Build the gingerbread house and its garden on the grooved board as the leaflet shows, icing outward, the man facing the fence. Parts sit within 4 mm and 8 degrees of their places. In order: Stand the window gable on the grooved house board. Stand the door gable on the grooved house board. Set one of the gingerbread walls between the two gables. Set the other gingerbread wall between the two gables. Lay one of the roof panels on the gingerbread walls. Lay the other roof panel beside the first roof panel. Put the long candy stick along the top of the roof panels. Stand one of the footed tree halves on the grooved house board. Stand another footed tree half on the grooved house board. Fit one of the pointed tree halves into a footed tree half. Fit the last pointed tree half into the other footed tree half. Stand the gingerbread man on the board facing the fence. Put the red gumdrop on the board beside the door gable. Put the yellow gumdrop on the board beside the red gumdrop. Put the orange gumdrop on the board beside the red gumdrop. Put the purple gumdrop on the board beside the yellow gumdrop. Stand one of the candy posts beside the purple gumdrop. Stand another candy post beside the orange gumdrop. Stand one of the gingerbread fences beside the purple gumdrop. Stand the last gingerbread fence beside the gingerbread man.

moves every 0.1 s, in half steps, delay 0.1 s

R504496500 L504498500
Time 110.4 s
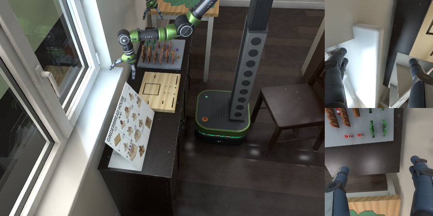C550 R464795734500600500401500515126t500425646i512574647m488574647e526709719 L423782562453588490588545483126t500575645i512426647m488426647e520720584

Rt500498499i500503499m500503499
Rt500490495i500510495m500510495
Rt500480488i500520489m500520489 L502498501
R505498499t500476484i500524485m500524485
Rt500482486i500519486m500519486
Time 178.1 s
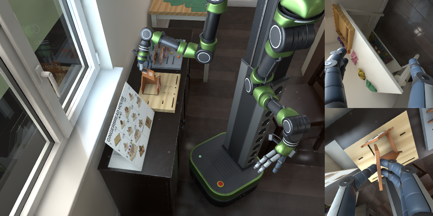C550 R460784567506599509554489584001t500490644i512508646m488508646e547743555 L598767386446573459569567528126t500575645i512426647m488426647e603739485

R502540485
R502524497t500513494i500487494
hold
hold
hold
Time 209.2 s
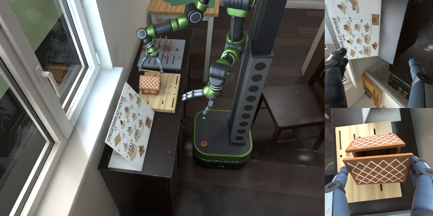C550 R464802586491587451401499516126t500426646i512570647m488570647e533727632 L528767479432573496573567485126t500575645i512426647m488426647e588739559

hold
R503498499t500508502m500491502
hold
hold
hold
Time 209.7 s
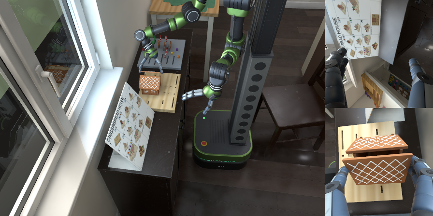C550 R464802585493587450401500515126t500425645i512570647m488569647e531726631 L528767479432573496573567485126t500575645i512426647m488426647e587739559

R502502497
R503506495497498501500
R503510490
R503514488
R503514488
R501512491
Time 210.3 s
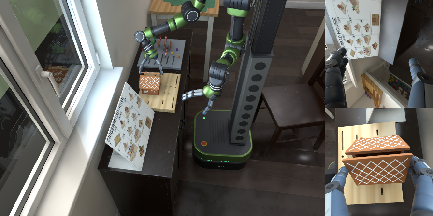C550 R464804583493586449401500514126t500425645i512570647m488569647e529724630 L528767479432573496573567485126t500575645i512426647m488426647e588739559

R499510495
R501510498t500506503i500495502m500494502
R503506499t500502501i500498501m500498501
Rt500499500i500501500m500501500
Rt500498500i500502500m500502500
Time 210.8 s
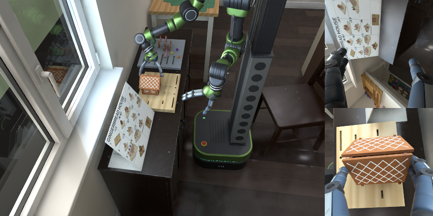C550 R464806582493586449401500514126t500424645i512571647m488570647e528723630 L528767479432573496573567485126t500575645i512426647m488426647e588739559

Rt500497499i500503499m500503500
Rt500497498i500504498m500504499
Rt500493495i500510495m500510495
Rt500494496m500509495
Rt500496498
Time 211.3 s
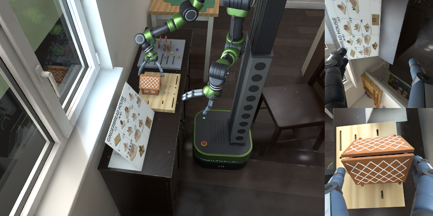C550 R464806582493586449401500514126t500418641i512579644m488578645e528723630 L528767479432573496573567485126t500575645i512426647m488426647e588739559

Rm500503498
Ri500501499
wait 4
R503498502
hold
hold
hold
R503482511500504504500
R506466522501508510500t500506504i500495503m500496503
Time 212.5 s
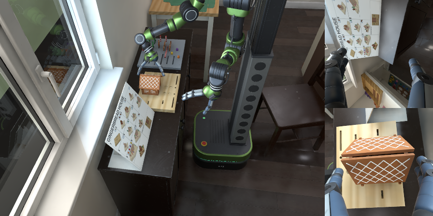C550 R464806582493586449401500514126t500415640i512583642m488582642e529724630 L528767479432573496573567485126t500575645i512426647m488426647e588739559

R512452535502514517500t500514505i500487505m500488505
R517450547501516522500t500514504m500487504
R525470565506516522500t500512502i500490502m500488502
R530494584511514520500t500512501i500488501m500489501
R535516603518510517500t500513500i500487500m500487500
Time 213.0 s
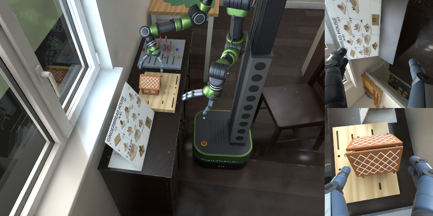C550 R466799591478585453403488523119t500432645i512568646m488568646e547736636 L528767479432573496573567485126t500575645i512426647m488426647e587739559

R537528612522508515500t500512500i500488500m500487500
R539534617525506512500t500511500i500488500m500488500
R540536618527504509500t500512500i500488500m500487500
R540536618528502507500t500512500i500488500m500487500
R540536618529498505500t500511500i500488500m500488500
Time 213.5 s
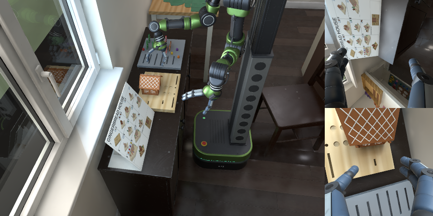C550 R472804612468588466406476525084t500449646i512551647m488550646e559740641 L528767479432573496573567485126t500575645i512426647m488426647e588739559

R538536619529498503500t500512500i500488500m500488500
R538534619529496498500t500512500i500488500m500488500
R538536619528496495500t500512500i500488500m500488500
R538536619530494492500t500512500i500488500m500488500
R538536619529494489500t500513500i500488500m500488500
